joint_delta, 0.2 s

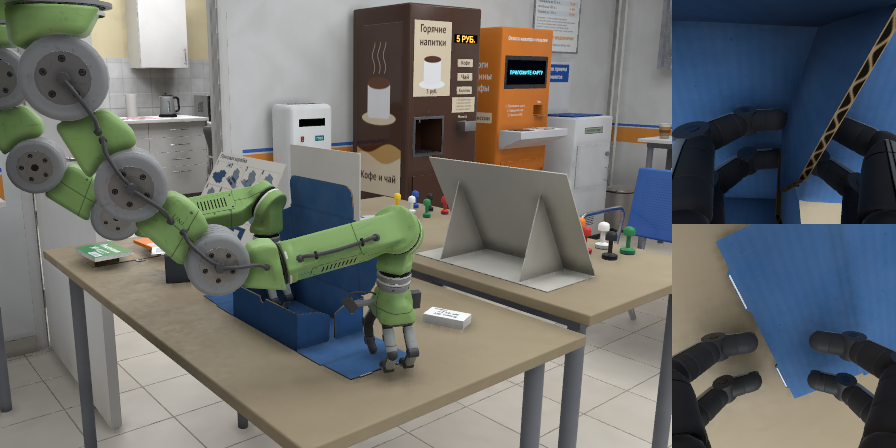R joints 21 27 4 70 144 125 47, 558 -343 9, 5 13 -99, 35 93 14, 38, tips 19 -27 130, 18 27 130, -18 27 130, -18 -27 130. L joints -19 17 23 57 140 119 69, 546 33 -2, 1 -1 -100, 0 100 -1, 0, tips 18 10 128, 18 -6 128, -18 -7 128, -18 7 128. Torso joints 706. Base. Camera -209 -1155 510, 61 76 -22, 78 -62 0

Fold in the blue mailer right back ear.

R500501500498500500499501t500500500i500500500m500500500r500500500 L500510482487512478514500t500494499i500506498m500507498r500493498 T499 B500500500
